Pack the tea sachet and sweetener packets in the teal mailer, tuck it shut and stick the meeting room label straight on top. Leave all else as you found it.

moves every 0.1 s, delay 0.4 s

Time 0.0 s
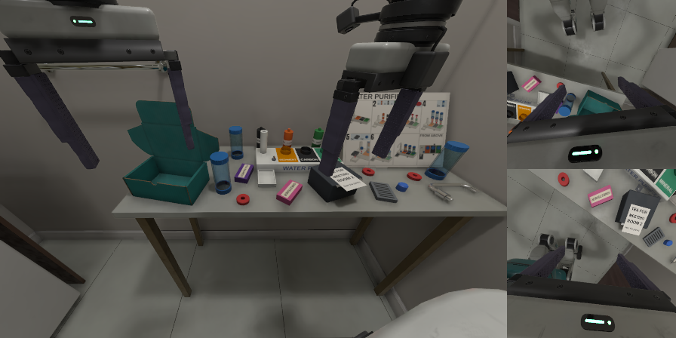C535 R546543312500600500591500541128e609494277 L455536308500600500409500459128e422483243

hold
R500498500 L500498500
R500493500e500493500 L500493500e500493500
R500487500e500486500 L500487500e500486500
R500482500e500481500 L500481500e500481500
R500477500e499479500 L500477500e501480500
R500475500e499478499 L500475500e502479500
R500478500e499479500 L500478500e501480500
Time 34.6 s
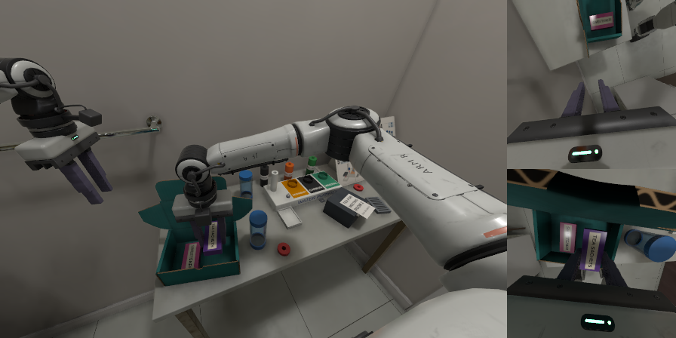C535 R471614318500600500599500514048e544534322 L402578329500600500514500401035e402510253

R500535500
R500525500
R500516499500500500515
R500507500
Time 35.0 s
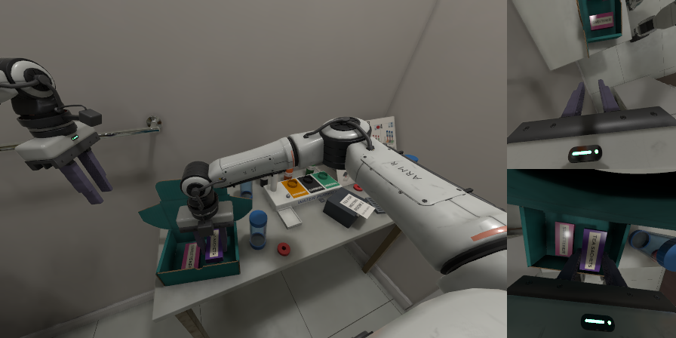C535 R471628317500600500599500514048e542541322 L402578329500600500514500401035e402510253

R500502500
hold
hold
hold
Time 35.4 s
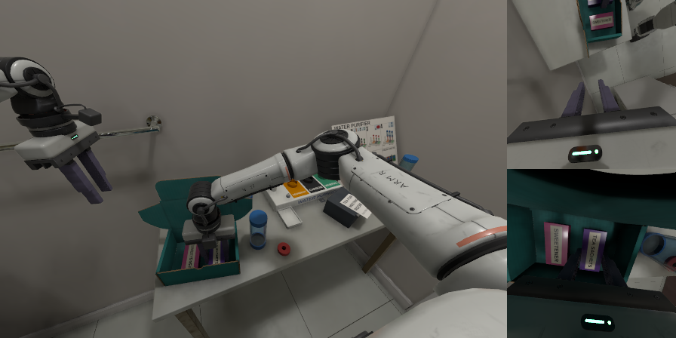C535 R471638317500600500599500514048e541545322 L402578329500600500514500401035e402510253

R500492500
R500483500
R500474500500501500500
R502468500500502500471
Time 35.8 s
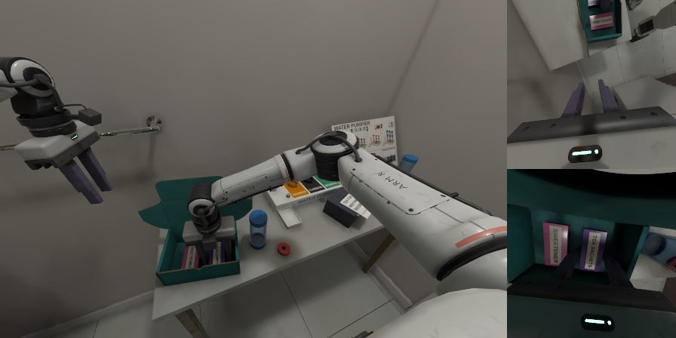C535 R471638317500600500599500514063e541545322 L402578329500600500514500401035e402510253

R504467499500504500500
R507469500500507500500
R510472500500511500500
R513476499500514500500
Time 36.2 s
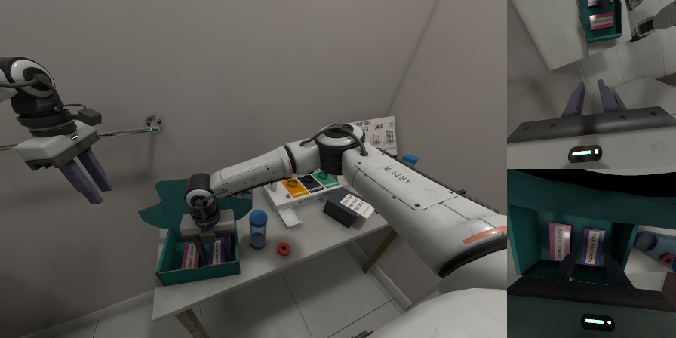C535 R471627317500600500599500513063e543539323 L402578329500600500514500401035e402510253

R515478499500516500500
R515479499500518500500
R516480499499518499500
R516480499499518499500
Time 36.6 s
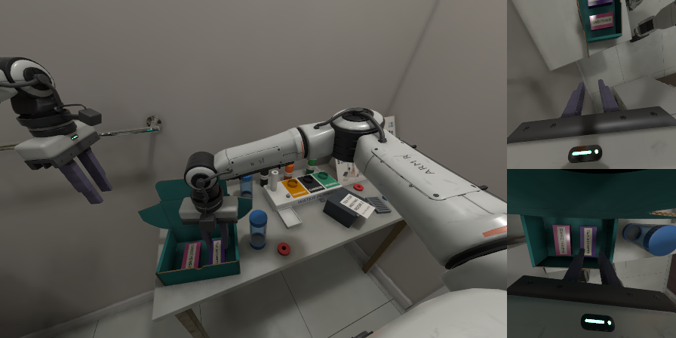C535 R475615317500600500600500497034e549533323 L402578329500600500514500401035e402510253

R516479499500518500500
R516479499500517500500e516485497
R515480499499517500500
R515481501500518499500
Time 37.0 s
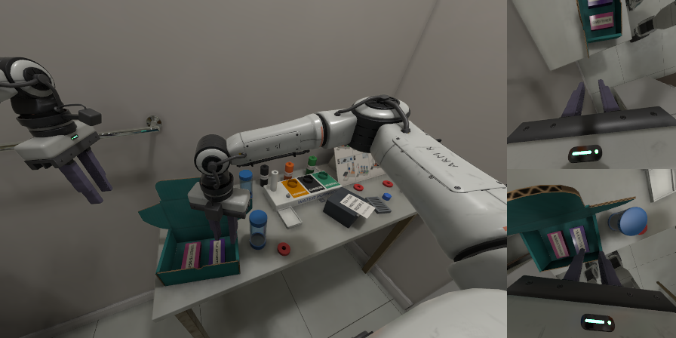C535 R482605316500600500595500470034e556528322 L402578329500600500514500401035e402510253

R514482503500518499500
R512483506500517500500
R510484509500517500500
R508486512499518500500
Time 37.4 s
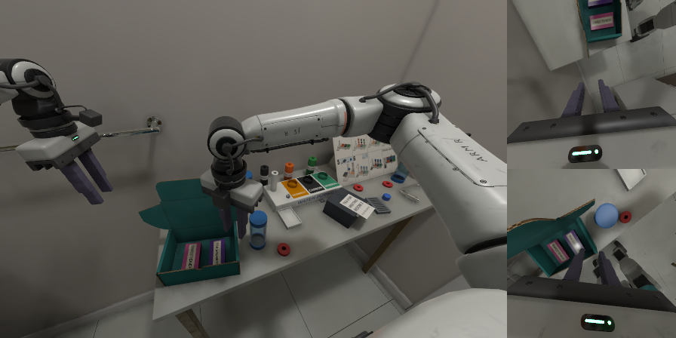C535 R489597316500600500584500445034e564523321 L402578329500600500514500401035e402510254

R506488516499518500500
R504490519500518500500
R502491521500518499500 L505501501
R501492523500517499500 L513503502
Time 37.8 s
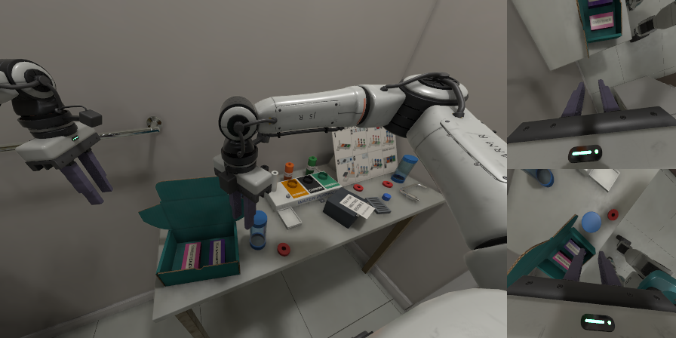C535 R494590320500600500566500425034e569520319 L402578329500600500514500401035e402510254

R501493525501517500500e496495499 L525506504
R501493526501518500500e496495499 L534507505
R500494525500517500500e496498500 L535510505
R500498522500515500500e496498500 L529512505
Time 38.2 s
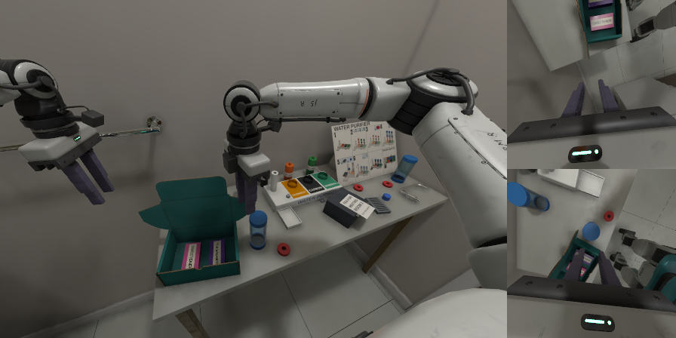C535 R495586329500600499543499410034e569519319 L404579329500600500514500401035e402510254

R500504514501510500500e497501501 L517512503
R500508506501505500500e499503501 L507509501
R500507502 L501505500
L500502500
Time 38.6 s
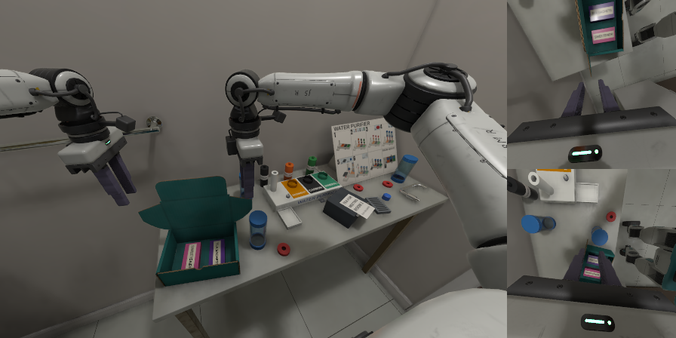C535 R495584339500600499518499402034e567517319 L418583331500600500514500401035e407510257

hold
hold
R500505500 L500505500
R500511500 L500511500
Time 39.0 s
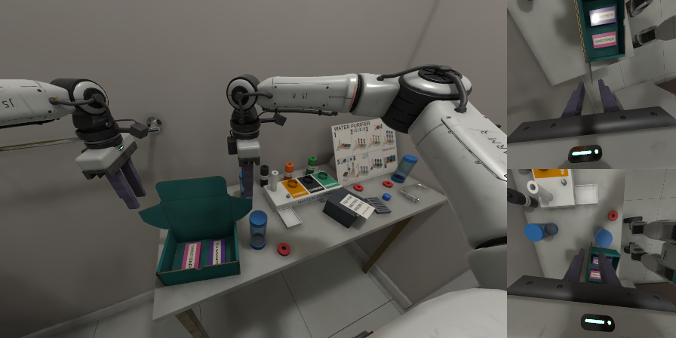C535 R495586341500600500514500401034e567518319 L420586331500600500514500401035e407511258

R500518500 L499518500
R500522500 L500522500
R500523500 L500524500
R500521500 L500521500
R500516500 L500516500
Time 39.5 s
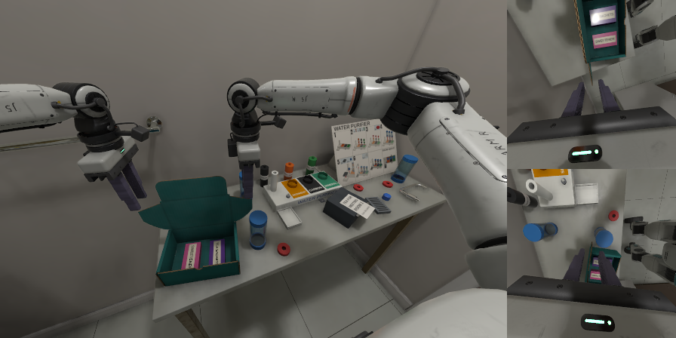C535 R495589341500600500514500401034e567520320 L420589331500600500514500401035e406512258

R500511500 L500511500
hold
L500502500
R500500500
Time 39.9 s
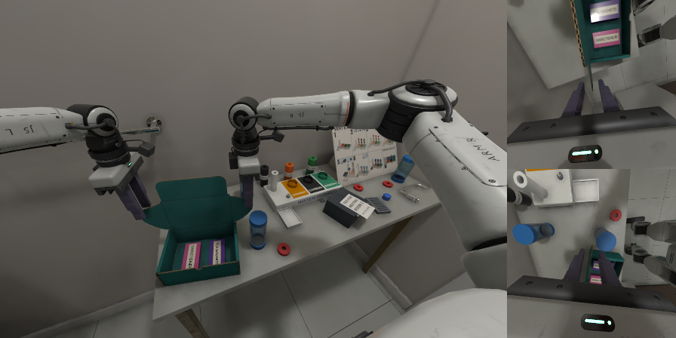C535 R495599341500600500514500401034e567524321 L420599331500600500514500401035e406517259

R500500500500500500466 L500500500500500500466
hold
hold
hold
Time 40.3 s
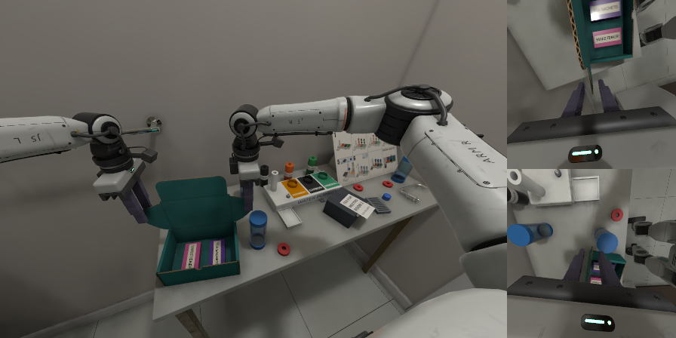C535 R495601341500600500514500401034e567525321 L420601331500600500514500401035e405517259

hold
hold
hold
hold
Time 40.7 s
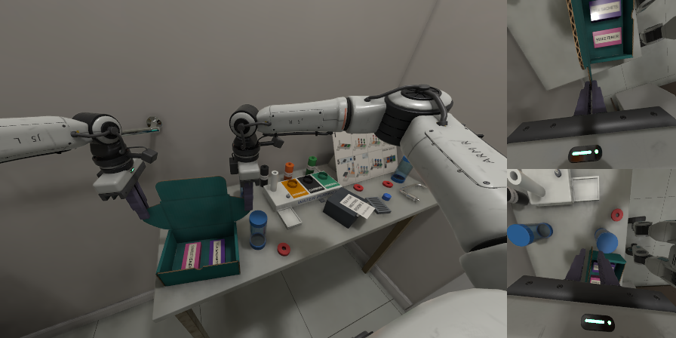C535 R495601341500600500514500401008e567525321 L420601331500600500514500401002e405517259

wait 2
R492500499 L492500499
R486500497500501500500 L486500497500498500500
R487500494500507500500 L487500494500493500500
R493500492500513500500 L494500493500487500500
R498500492500517500500 L500500492500483500500e493498494
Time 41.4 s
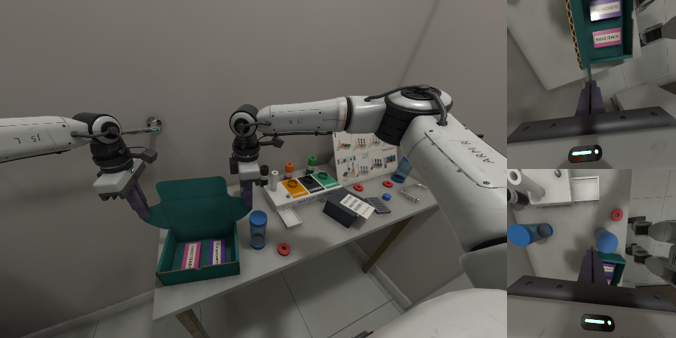C535 R495601341500600500514500401002e566525321 L420601331500600500513500401002e405517259

R499500492500518500500 L502500492500481500500e493498494
R498500492500519500500 L503500492500481500500
R498500491500519500500 L504500493500481500500
R498500491500519500500e498494499 L505500493499481500500
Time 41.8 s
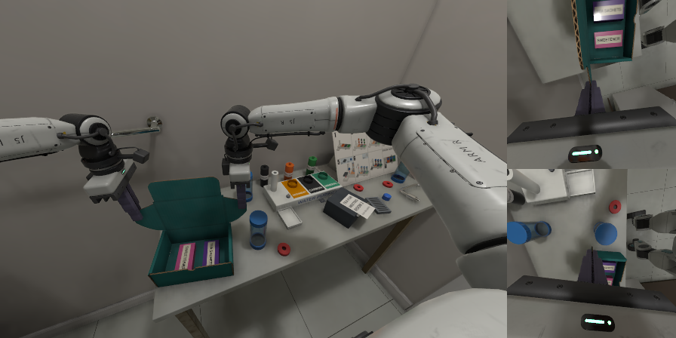C535 R491601339500600500500500400002e563524321 L416601329500600500527500404002e401516256

R497500492500519500500e497494499 L505500493499481500500e498497497
R496500492500519500500e497496499 L506500492499481500500e495501496
R496500492500519500500e497497499 L506500493500481500500
R496500492500518500500e496496499 L507500494500481500500
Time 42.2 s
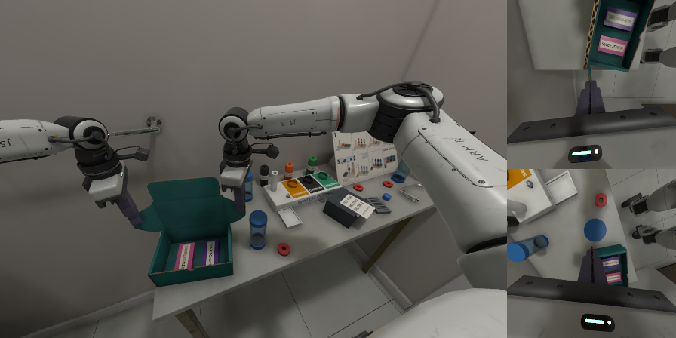C535 R490601335500600500472500404002e563522321 L417601325500600501553500415002e400514254

R495500493500518500500 L507500494500482500500
R495500492501519500500 L508500494501482500500
R494501492502519501500 L508500494501481500500
R494501492502519501500 L508501494502481500500e496498495
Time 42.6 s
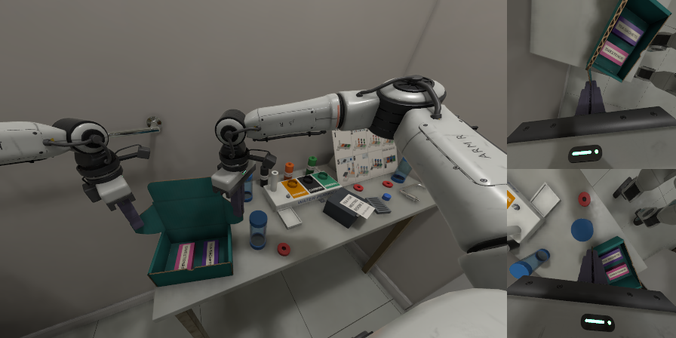C535 R488601331500600501446500416002e561520321 L420601322500600501575501434002e399513252

R494502493503518501500 L508501495503481500500e494500495
R493502493504518501500 L508502495503482499500e496497495
R493502493504518502500 L509502495504482499500
R493503493505518503500 L509502495505482499500
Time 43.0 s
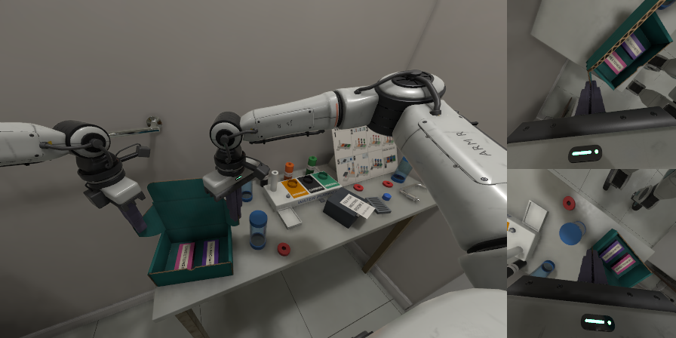C535 R486601328499600503424501435002e559519320 L423601320499600503591502458002e398510250

R493503493505518503500 L509503495505482499500e494499493
R493504493505518503500 L509503496506482498500e494501494
R493505493506517504500 L508505496507483498500e497496494
R495506493509514504500 L507506495509486499500e494496491
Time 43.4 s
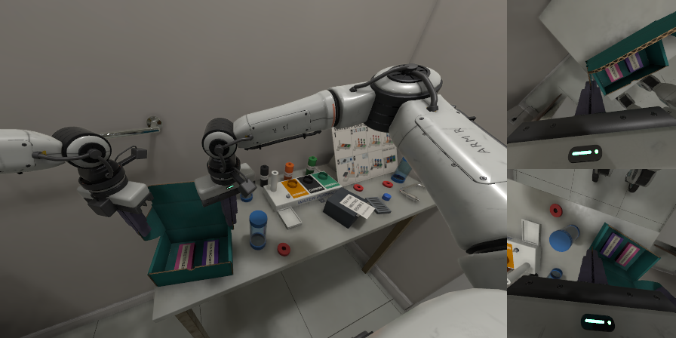C535 R483602325499600509409502458002e556516320 L427602317499600509599503485002e397508248

R497507492511510504500 L505507493511489500500e489501489
R499510491514506504500 L502510492514494501500e484507487
R501513491517502503500 L501513491516498502500e480516486
R502514491518500502500 L500515491517500503500e477526487
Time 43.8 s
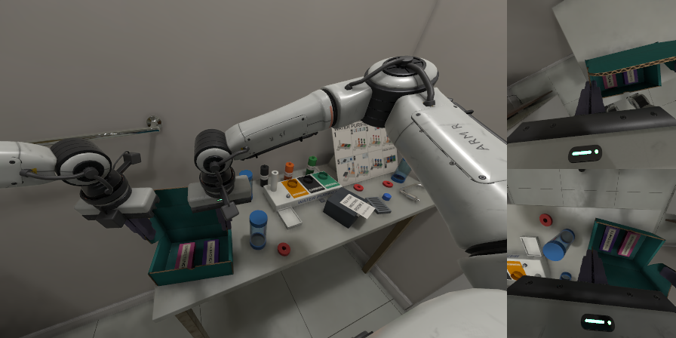C535 R480604322497598520401500483002e551513318 L430604316497598520599501510002e394507244

R503514492518500502500 L500515492517501503500e477535489
R503514494518500502500 L499515494517501503500e482537492
R502514496518499502500 L499515495517501503500e483540491
R502512496515499501500e468521495 L499512496514501503500e487540492
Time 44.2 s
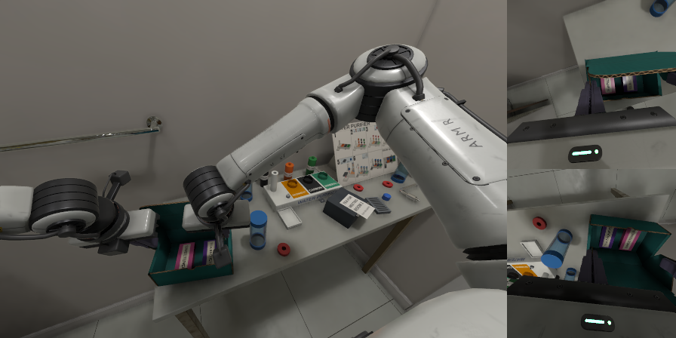C535 R479608318494591542401499489002e541511316 L432608312494590542599499517002e385513238

R501509497510500501500e480525500 L499509498510501502500e493530493
R500505499506500501500e490517501 L499505500505500501500
hold
hold
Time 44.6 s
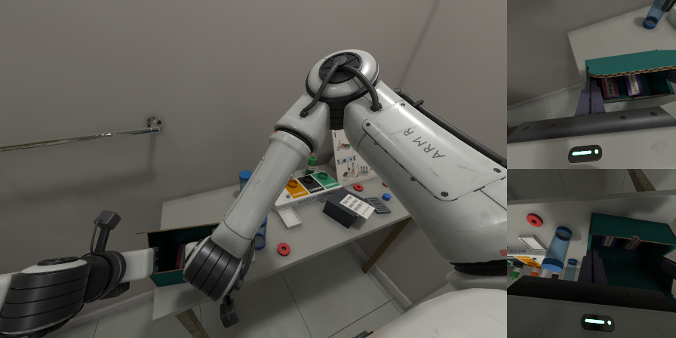C535 R480615316491576565401500486002e525517313 L432615309491575565599500514002e378531235

hold
hold
hold
hold
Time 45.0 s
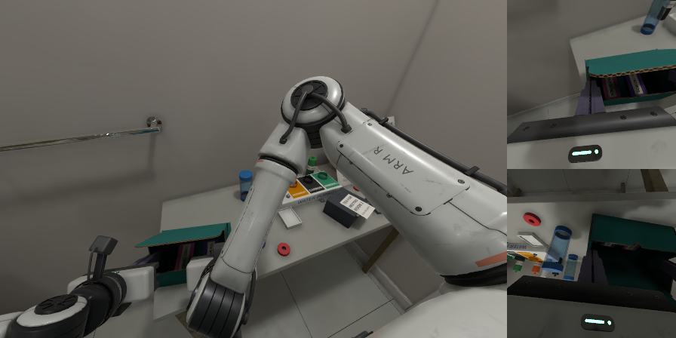C535 R480616315490571570401500486002e523521314 L432616309490570570599500514002e377534234

L499501501
hold
hold
R500500500500500501512
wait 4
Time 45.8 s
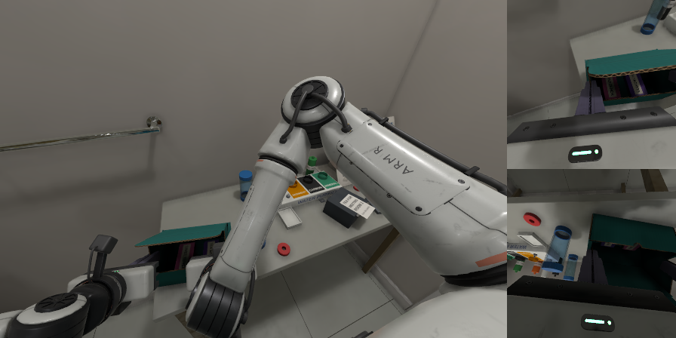C535 R480616315490571570401500486002e523521314 L432616309490570570599500513002e377534234

R500500500500500500500
R500499499
R501492493
R503485486
R503483483
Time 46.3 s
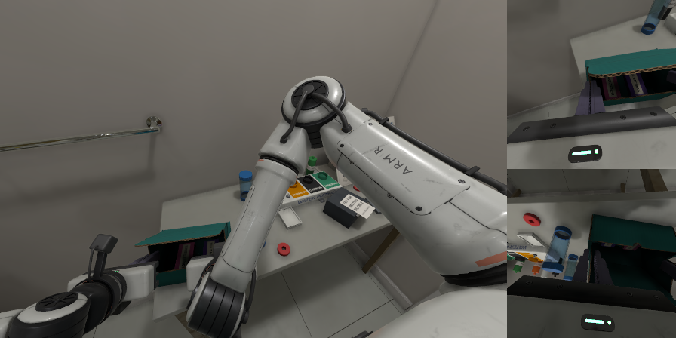C535 R480616315490571570401500486014e523521314 L432616309490570570599500514002e377534234

R504484485
R510490492499502498500
R516497499498503497500
R524495504496503496500
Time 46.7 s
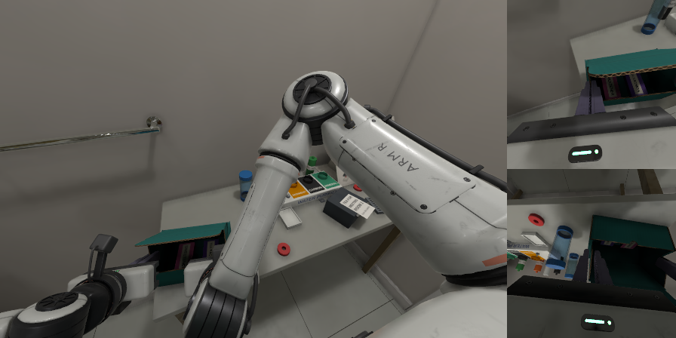C535 R481611310490571570401500486014e522519313 L432616309490570570599500514002e377534234

R528488507492503495500e539482509
R517474510488502497500
R503462511485499500500
R494458510484498501500
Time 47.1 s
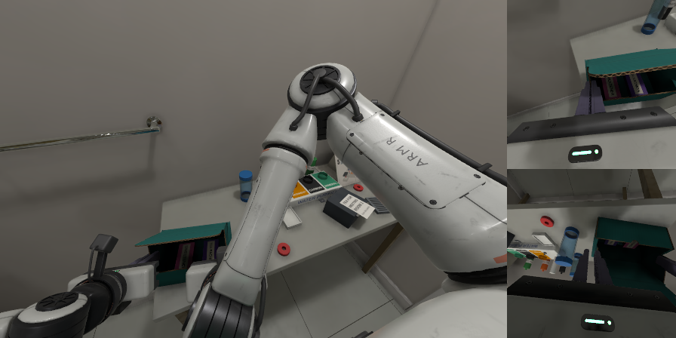C535 R488607308495573568401503489014e527516314 L432616309490570570599500514002e377534234

R489460507485498501540
R477469499489498501540
R466480490492499500540e480492495
R459488483494500499540e462492493
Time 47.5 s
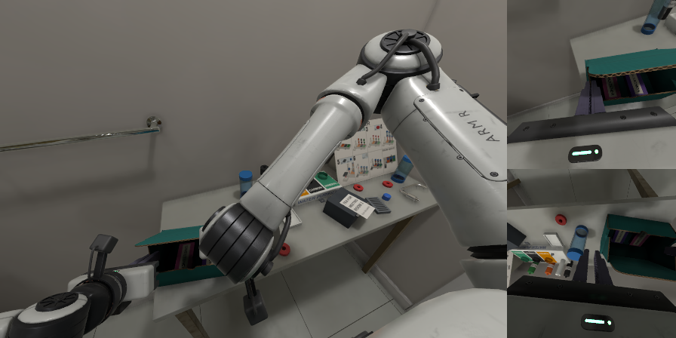C535 R491593313496586551401502488014e553506315 L431616309490570570599500514002e377534234

R455492481496500499540
R457495481497499500532
R463498483497499500500
R478506490
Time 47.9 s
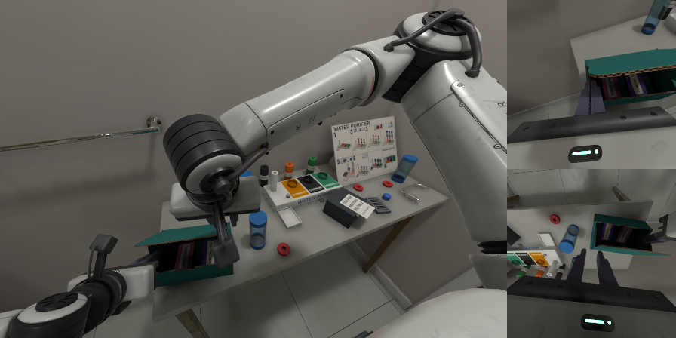C535 R478582309495592538401500487048e548503313 L432616309490570570599500514002e377534234

R492514496
R500516496
R502514493
R500512494 L501501499
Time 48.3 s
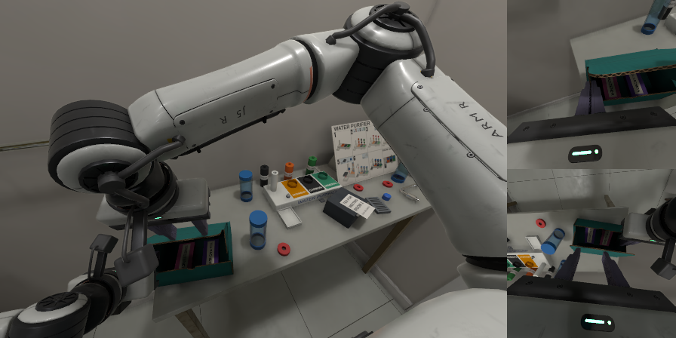C535 R463582302496594534401501486054e533503310 L432616309490570570599500514002e377534234

R499511496
R498508499
R498505501
hold
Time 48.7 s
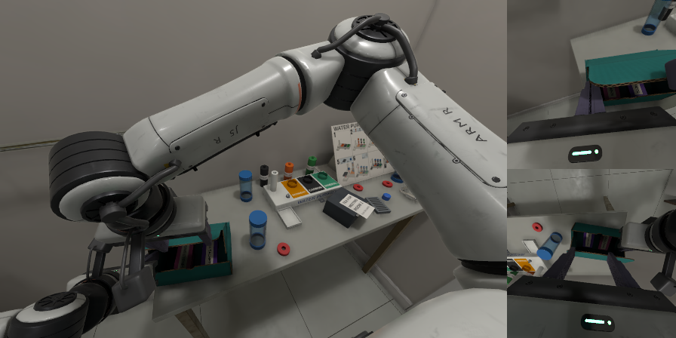C535 R464587300496594534401500486079e531505311 L431616309490570571599500514002e377535234

hold
L501500499499501500512
hold
hold
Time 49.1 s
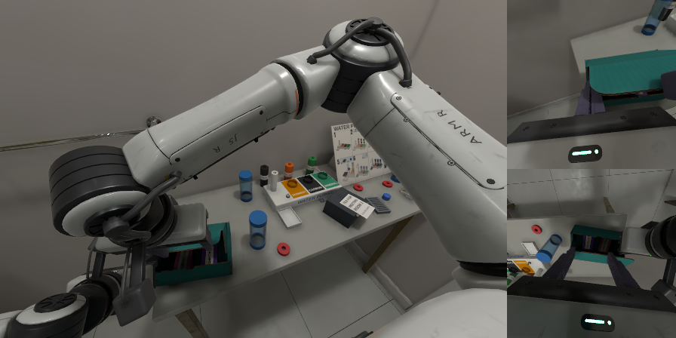C535 R464589299496594534401500486079e530506311 L431616309490570571599500514002e377535234

hold
hold
hold
L500496497
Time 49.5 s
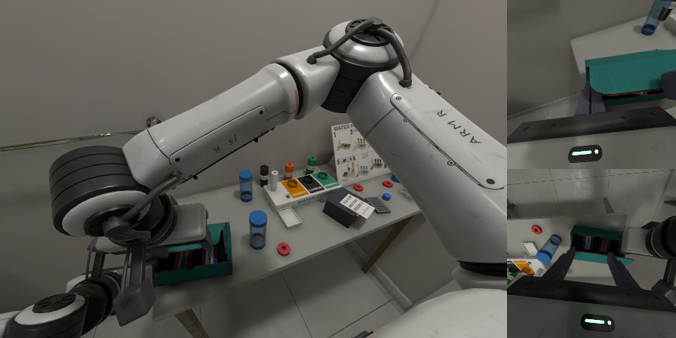C535 R463589299495594534401500486080e530506311 L431616309491570571599500513014e377535234

L501489490
L501484485
L501483483
L495487487499499501500
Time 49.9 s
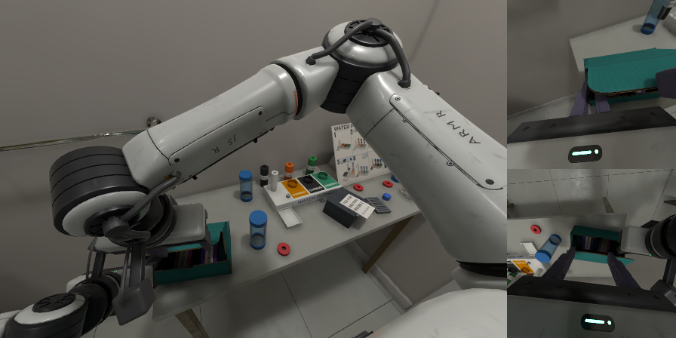C535 R463589299495594534401500486080e530506311 L432616308491571570599500513014e377534233

L488495492498498502500
L478498498495497503500e495498486
L469496503492496503500
L471491512488498501500
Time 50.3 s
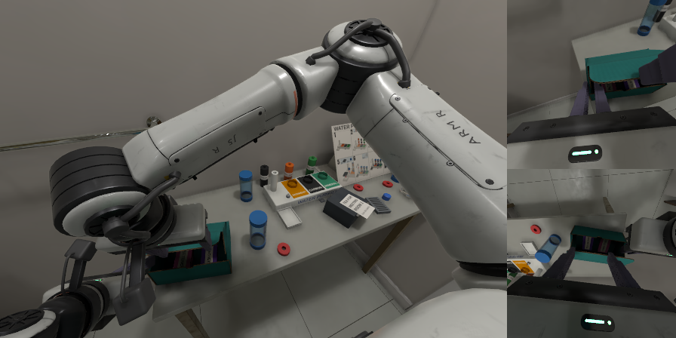C535 R463589299495594534401500486080e530506311 L431609302490571570599500514014e374531228

L481484523485500497500
L491479531483502494500
L496478532483503493500
L502481529486504492540
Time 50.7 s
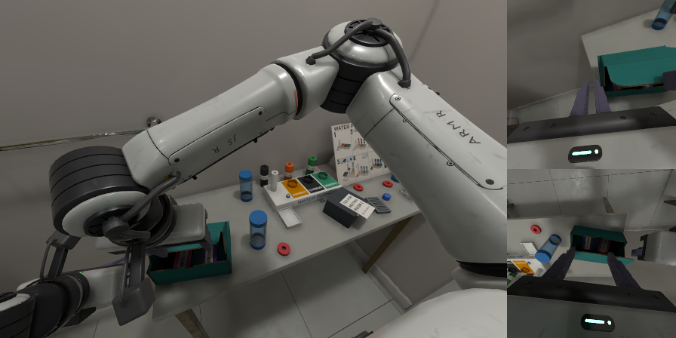C535 R463589299495594534401500486080e530506311 L420606303485578561598506517014e373526222

L509488526489506491540
L517495523491508490540
L525501520494509488540
L530505518496510487540
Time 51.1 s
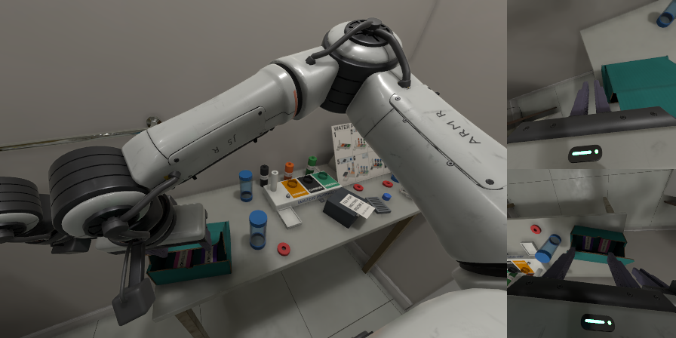C535 R463589299495594534401500486080e530506311 L418597317495591541599500513014e379517230

L532507517498511486540
L534508517498512486540
L534508516498512486540
L534507516499511486532
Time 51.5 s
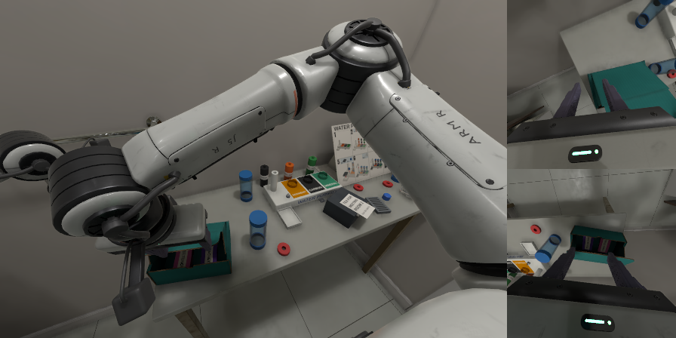C535 R463589299495594534401500486080e530506311 L428596326516594530599483500054e383522240

L533507516499511486500
L532507515498511487500
L531508514498511487500
L526513510499509489500
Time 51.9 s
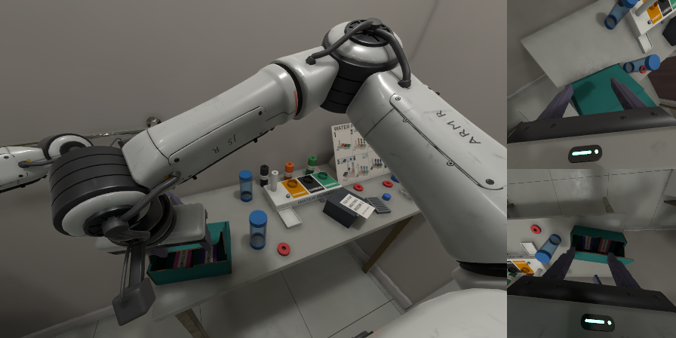C535 R463589299495594534401500486080e530506311 L443600333541589521591462484095e388533249

L517521504499505493500
L509525498500502496500
L504526494
L501520491500500500500e494504495
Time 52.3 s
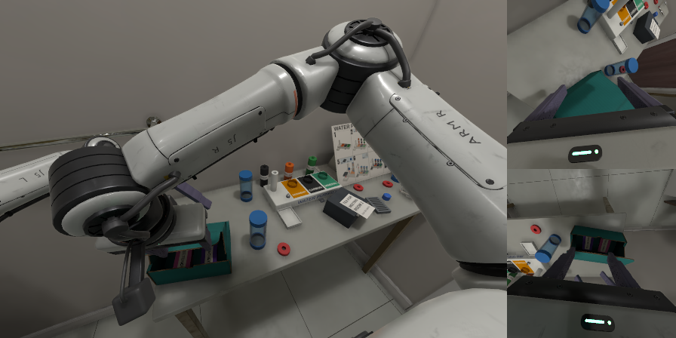C535 R463589299495594534401500486080e530506311 L457604338560580510578445472126e398544259

L501510490e493498495
L501502492e493500494
Le496502496
hold
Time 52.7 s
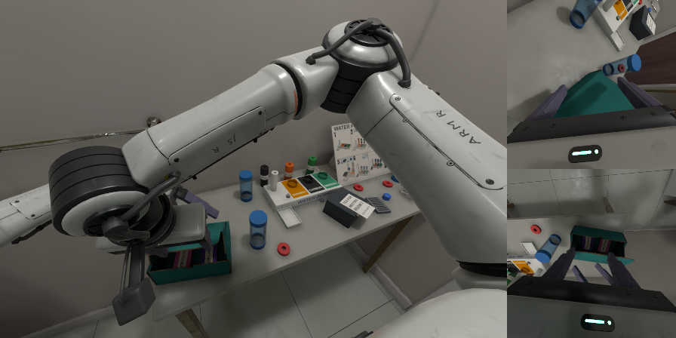C535 R463589299495594534401500486080e530506311 L460614336563577508576442470126e398549259

hold
hold
hold
Re501511506
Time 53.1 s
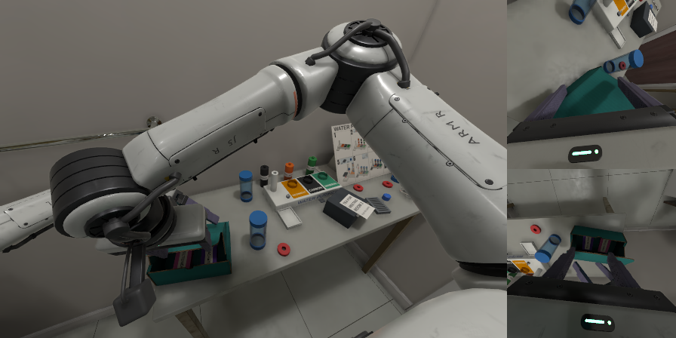C535 R463589299495594534401500486080e530506311 L460615334562578509576443469126e397550257

Re500519509
R500502502501501500500e498517507
R499503502505501501500e495507501
R498504501510500502500
R497506501515500502500
R496507501518500503500
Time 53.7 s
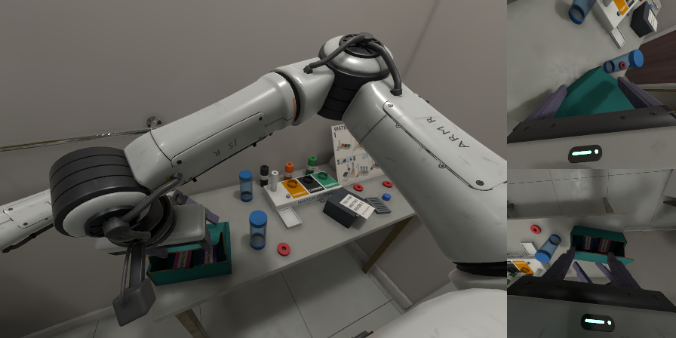C535 R463589299495594534401500486080e530511313 L460615334562578509576443469126e396550257

R496509502519500503500
R497510503519499503500
R498511503519499503500 L503500497
R498512504518499503500
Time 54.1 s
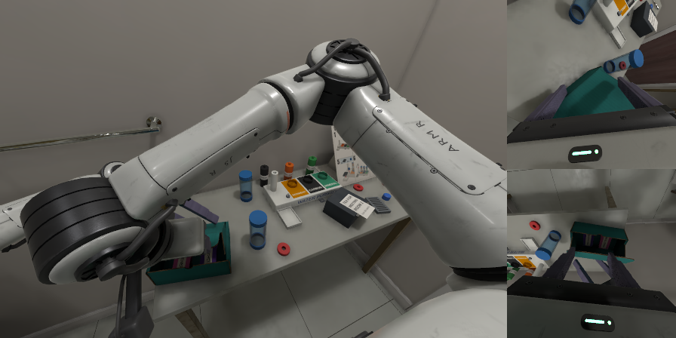C535 R462590298494587549401500487080e521509308 L459614334562578509576443469127e396550257

R498516507513499502500e477518489
R497519508508499501500e486527501
R498520509504499501500e493527506
R498519508502499501500e497520506
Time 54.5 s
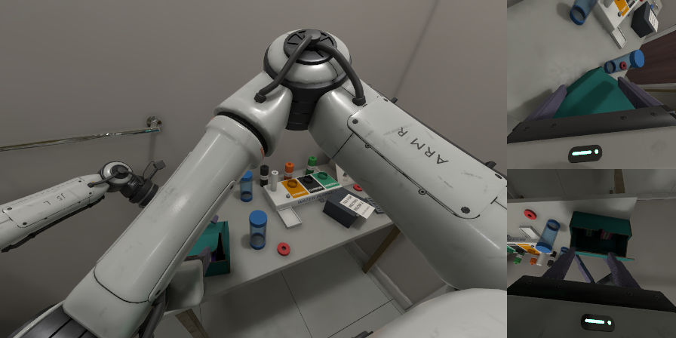C535 R462594297491570571401500487080e507510299 L459614335562578510576443469127e396550257

R498519509e498513503
R498519510
R498517512
R497516513
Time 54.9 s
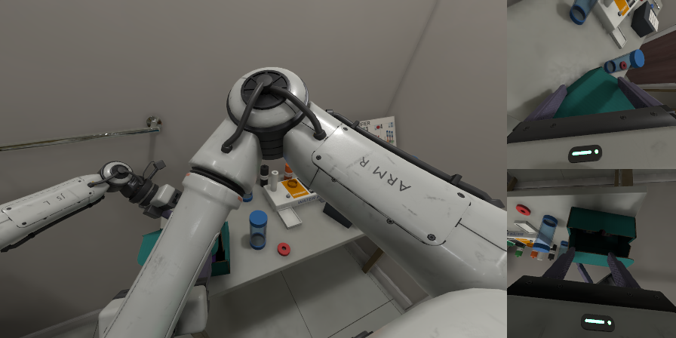C535 R462602299490562578401500487080e503520300 L459615334562578509576443469127e396550257

R497514512
R498511509e504513507 L502501498500501500500
R499509504e505516509 L503503497501503500500
R499508501e503513506 L503505496502504500500
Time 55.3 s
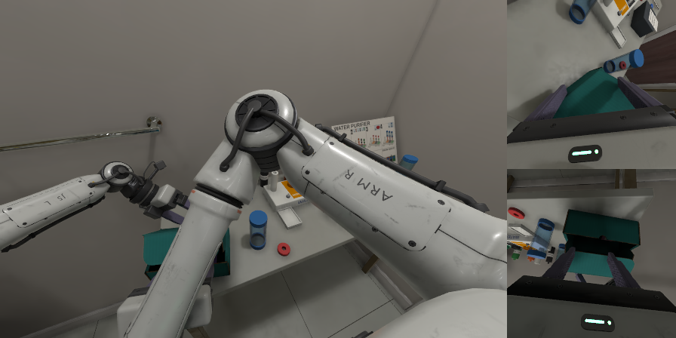C535 R461609304490561578401500487080e503524301 L459615334562578509576443470126e396550257

R500507500 L503507496503505500500
R500507499 L503508495504506501500
R500507499 L503509495504506501500
R501506500 L502510495504505501500
